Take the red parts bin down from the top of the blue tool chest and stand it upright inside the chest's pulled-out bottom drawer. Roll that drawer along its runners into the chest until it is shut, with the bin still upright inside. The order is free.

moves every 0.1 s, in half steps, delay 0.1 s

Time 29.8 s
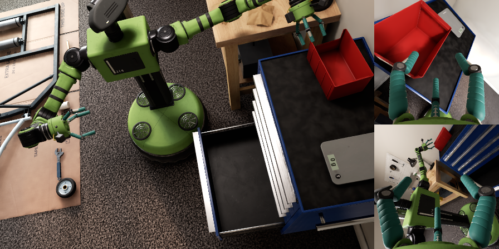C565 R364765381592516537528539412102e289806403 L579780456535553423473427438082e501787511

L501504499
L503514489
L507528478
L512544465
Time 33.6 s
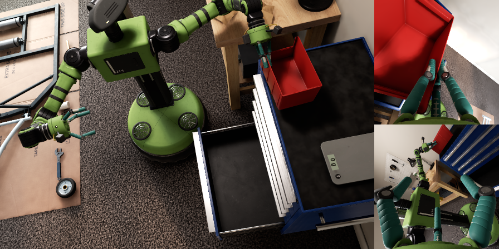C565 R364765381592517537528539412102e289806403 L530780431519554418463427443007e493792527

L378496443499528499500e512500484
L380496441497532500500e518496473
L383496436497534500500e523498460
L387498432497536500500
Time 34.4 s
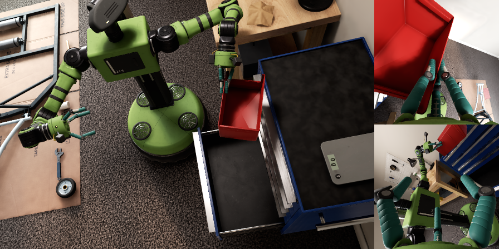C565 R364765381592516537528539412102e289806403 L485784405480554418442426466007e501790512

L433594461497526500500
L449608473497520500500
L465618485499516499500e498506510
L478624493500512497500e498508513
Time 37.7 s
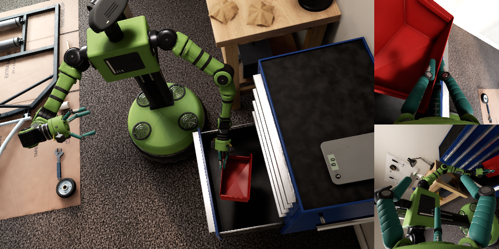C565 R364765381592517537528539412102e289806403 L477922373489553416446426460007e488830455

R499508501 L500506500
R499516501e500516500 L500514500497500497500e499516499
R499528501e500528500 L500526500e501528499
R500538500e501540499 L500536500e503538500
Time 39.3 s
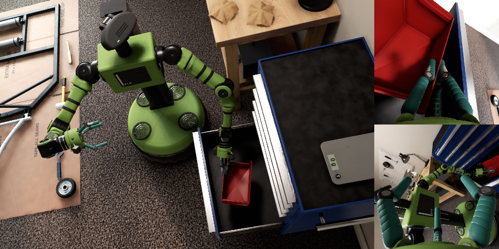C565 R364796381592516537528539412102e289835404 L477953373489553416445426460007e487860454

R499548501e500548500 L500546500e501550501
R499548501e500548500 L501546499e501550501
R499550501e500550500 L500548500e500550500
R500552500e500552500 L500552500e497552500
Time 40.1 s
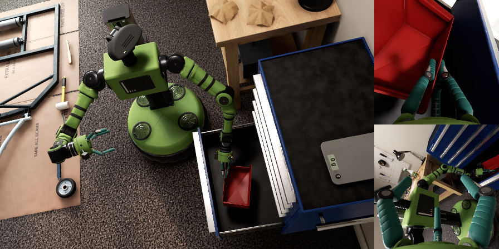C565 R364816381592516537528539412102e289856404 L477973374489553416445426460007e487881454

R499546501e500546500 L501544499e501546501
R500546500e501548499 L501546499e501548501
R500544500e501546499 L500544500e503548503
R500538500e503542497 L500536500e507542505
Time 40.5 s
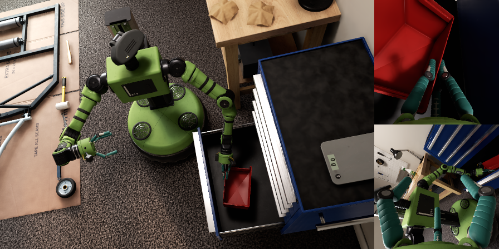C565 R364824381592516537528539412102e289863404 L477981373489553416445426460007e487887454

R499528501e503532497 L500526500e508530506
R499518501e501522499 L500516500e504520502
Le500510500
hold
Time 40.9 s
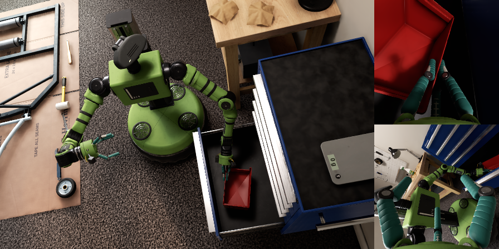C565 R364829381592516537528540413102e289870403 L477986373489553416445426460007e488894455

hold
hold
hold
L500512500497504497500
L499526501497506494500
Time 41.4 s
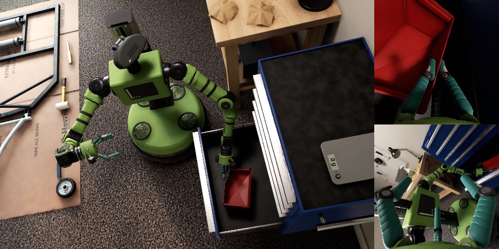C565 R364829381592516537528539412102e289870403 L477986373489553416445426461007e488894455

L499536501497506494500
L499534501
L501530501497502497500
L500524500
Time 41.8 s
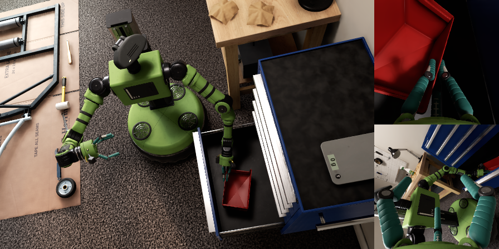C565 R364829381592517537528539412102e289870403 L476993374487553416442427463007e482900453

L501514499
hold
hold
hold
L500502503501500501535
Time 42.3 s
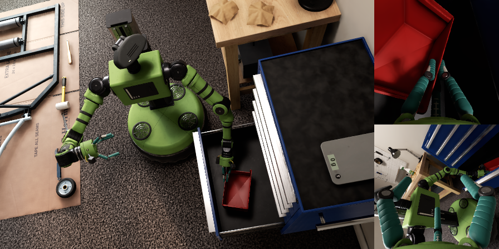C565 R364829381592516537528539412102e289870403 L477995373487552416441427464007e480902452

hold
hold
L499500499
hold
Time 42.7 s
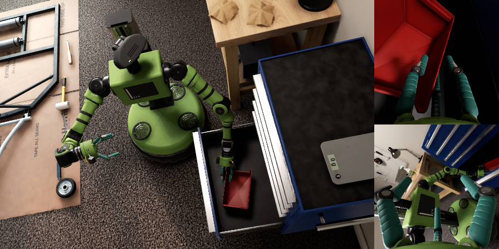C565 R364829381592516537528539412102e289870403 L477995374487552416442427464043e481902452

hold
L501490501
L501474501
L504450502
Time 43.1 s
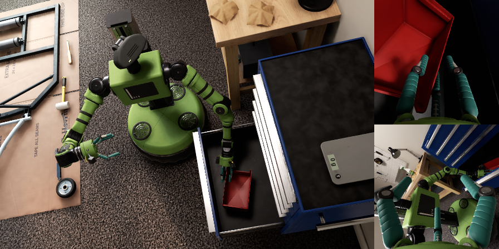C565 R364829381592516537528539412102e289870403 L477993374487552416442427464042e482900453

L501430499500498497500
L502412490500496494500
L500396476499494493500e549428518
L499388457499492493500e538426503
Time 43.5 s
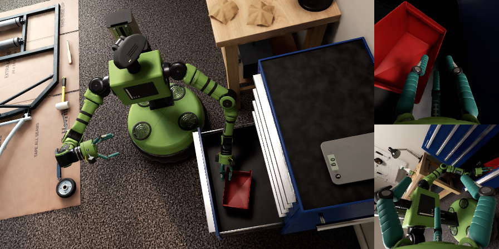C565 R364829381592516537528539412102e289870403 L477977372491553415441429462042e492889457

L497390443499490490500e522432480
L495398432499488487500e509434465
L496404423501486483500
L483410424501482480500
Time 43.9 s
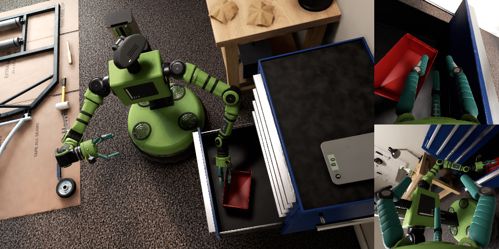C565 R364829381592516537528539412102e289870403 L477957360502552415438433458042e495876452

L464416433503476476500e471452432
L440428454506472473500
L420442477509470471500
L404458501511470471500
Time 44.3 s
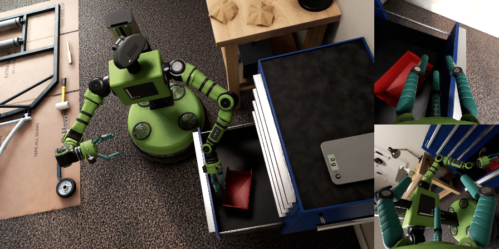C565 R364829381592517537528539412102e289870403 L467943350524553418436445446042e488868438

L391472520513470472500
L386488532514470474500
L385502539517470474500e382524420
L392524541518470475500e371538431
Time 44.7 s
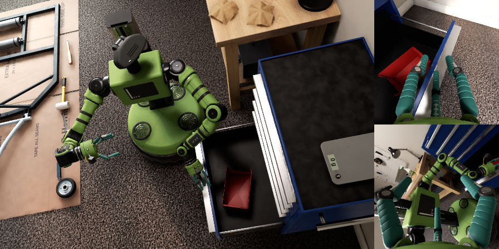C565 R364829381592517537528539412102e289870403 L447939355547554430440462430042e470870423

L402546537518472478500
L423570534516474482500
L448584526514480485500
L471582515510486491500
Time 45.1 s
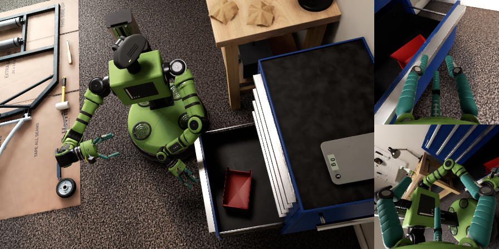C565 R364829381592517537528539412102e289870403 L431950361565553445448478417042e448881416

L488566508506492495500
L497540503
L500520503
L499506501500500500500
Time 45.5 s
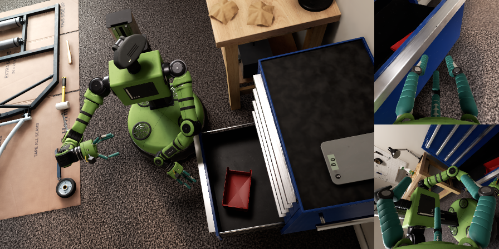C565 R364829381592517537528539412102e289870403 L430959362568553449451481415042e441887417

hold
hold
L515500502500500500460
L531500504500500500460
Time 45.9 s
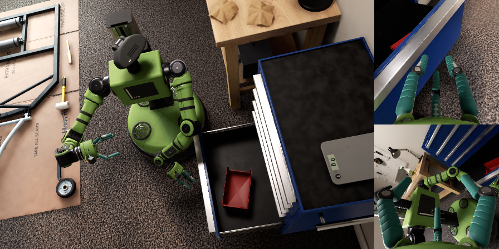C565 R364829381592516537528539412102e289870403 L430960362568553450451482415042e441888417

L545500505500500500460
L551500505500500500470
L558500507e545484505
L565500509500498500500
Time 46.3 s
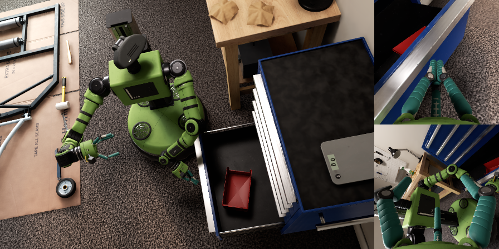C565 R364829381592516537528539412102e289870403 L439960363568553449451481415002e449886418

L583500511500496500500
L611500516
L625500516499492499500
L629500518
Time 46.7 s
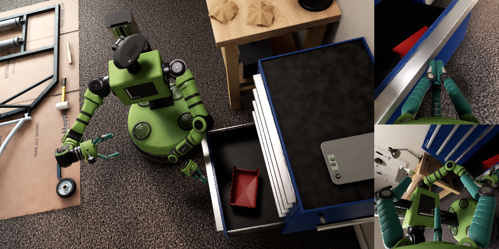C565 R364829381592516537528539412102e289870403 L455960366568554450452481414002e461883422

L631500520500492497500
L632500518501492499500e578488548
L633500520
L633500520500492497500
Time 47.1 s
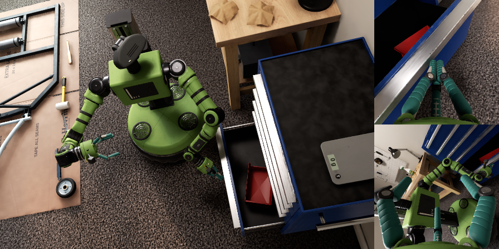C565 R364829381592516537528539412102e289870403 L475960369570554453455481413002e472881427

L631502520
L631502520500492497500e552494552
L629500521
L626500521501492499500
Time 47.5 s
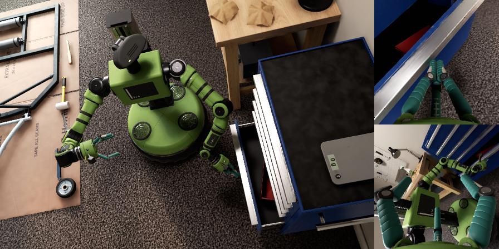C565 R364829381592516537528539412102e289870403 L501960372571553455458481411002e486879439

L614500519
L598500516500494497500
L577500514499496499500
L559500512
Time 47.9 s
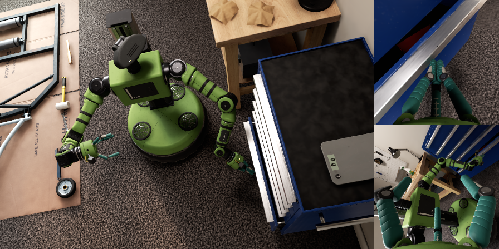C565 R364829381592516537528539412102e289870403 L517960375572553456460481410002e490878444

L543500509501496499500
L536500508501496499500
L534500507
L531500507
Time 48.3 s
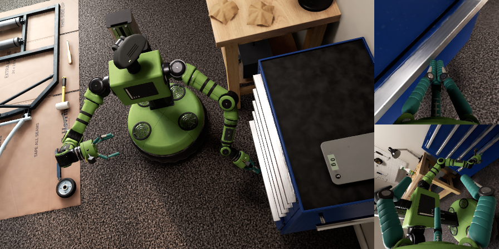C565 R364829381592516537528539412102e289870403 L525960376573554457461481410002e491877447

L521500505
hold
hold
L500500500
hold
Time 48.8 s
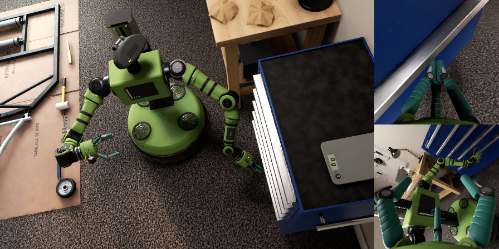C565 R364829381592516537528539412102e289870403 L528960377574553458462481409002e492877447

L490498501500500500540
L473492503500500500540
L449486506500500500540
L429478510499498499540e500486494
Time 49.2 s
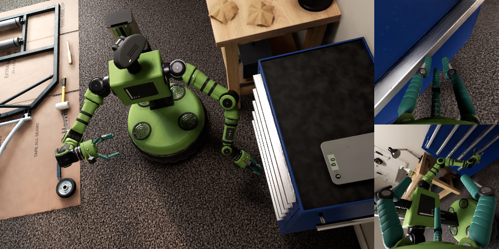C565 R364829381592516537528539412102e289870403 L523959377573554458462481410048e492877447

L413476511499498499540e495486486
L409476509500500500540e494490484
L422480509501500499521
L442484507
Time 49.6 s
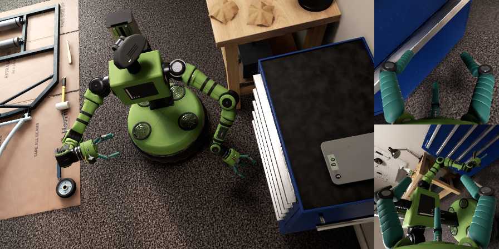C565 R364829381592516537528539412102e289870403 L507954379573553458462481410102e492874445

L464490502
L484496501
hold
hold
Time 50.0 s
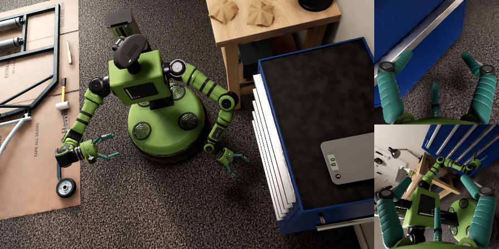C565 R364829381592516537528539412102e289870403 L503953380574553458462481409102e491875444

hold
hold
hold
hold
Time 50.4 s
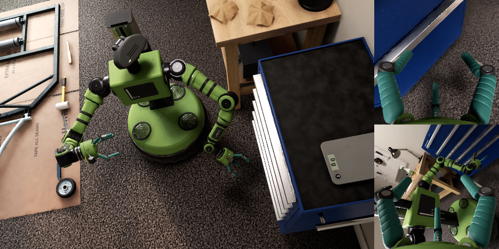C565 R364829381592516537528539412102e289870403 L503953380574553458462482409102e491875444

hold
hold
hold
hold
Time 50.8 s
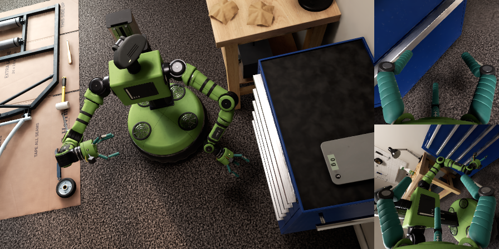C565 R364829381592516537528539412102e289870403 L503953380574553458462482409102e491875444

done
